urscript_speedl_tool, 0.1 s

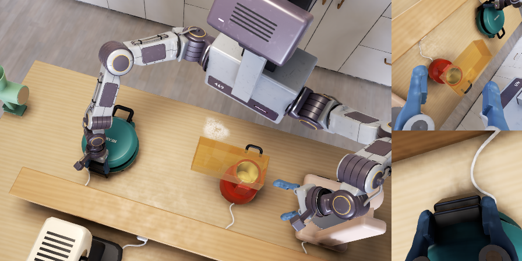R -284 1231 393, -10 94 -32, -96 -1 28, 60. L 274 852 195, -55 81 21, -25 -40 88, 72. Base. Camera 1322, 6 91 41, 100 -6 0

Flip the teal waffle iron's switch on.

speedl(in_tool([-0.006, 0.012, -0.007, 0.00, 0.00, 0.00]), a=5) # right
rq_move(0) # right
speedl(in_tool([0.000, 0.000, 0.000, 0.00, 0.00, 0.00]), a=5) # left
rq_move(0) # left
set_base([0.000, 0.000, 0.00])
